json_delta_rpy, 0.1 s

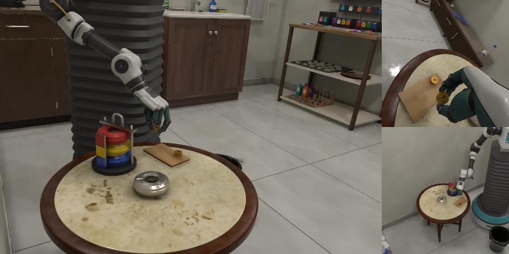R 284 -403 607, 0 0 -100, 99 -11 0, 19, tips 14 31 124, 24 64 126, 6 64 125, -10 40 60, -21 40 54. Base. Camera 582 -1371 1030, -17 91 -38, 98 21 6

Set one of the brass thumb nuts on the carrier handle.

{"arm": {"position": {"x": -4.0, "y": -11.5, "z": 14.1}, "rotation": {"roll": 0.0, "pitch": 0.0, "yaw": -3.7}, "grip": 0.04}}
